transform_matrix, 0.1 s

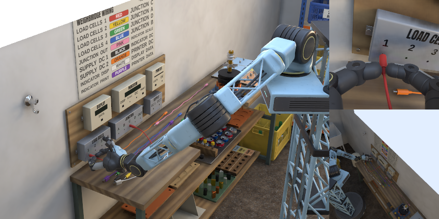R 859 -31 893, 77 -58 -26, -55 -81 20, 5, tips 0 -16 159, 30 95 176, 0 12 161, -30 94 176. Base. Camera 536 1766 2041, 1 -89 -45, -100 -1 1
matrix: 0.322 -0.546 0.773 0.859 0.013 -0.814 -0.581 -0.031 0.947 0.197 -0.255 0.893; gripper: 0.005; thumb: 0.000 -0.016 0.159; index: 0.030 0.095 0.176; middle: 0.000 0.012 0.161; ring: -0.030 0.094 0.176
base: 0.000 0.000 0.000

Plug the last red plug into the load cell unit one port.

matrix: 0.322 -0.547 0.772 0.861 0.013 -0.813 -0.582 -0.032 0.947 0.198 -0.255 0.894; gripper: 0.000; thumb: 0.000 0.001 0.147; index: 0.030 0.088 0.179; middle: 0.000 -0.014 0.142; ring: -0.030 0.087 0.179
